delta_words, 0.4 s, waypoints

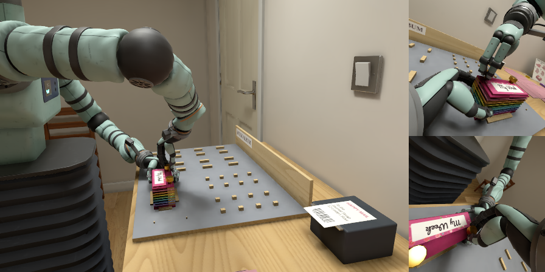R -122 299 774, 0 100 -1, -69 1 73, 12, tips 11 26 104, 20 52 106, 5 50 104. L -144 347 781, 17 34 -92, -98 -1 -18, 58, tips 13 -4 104, 18 -74 105, 3 -74 105. Base. Camera 392, -1 27 96, 100 4 0

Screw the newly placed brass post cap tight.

R left 1 down 1 tipaway 1 cw 32 close 12t506516495i498490497m500496498 L close 1t500499501i500500500m500500500 B500500500
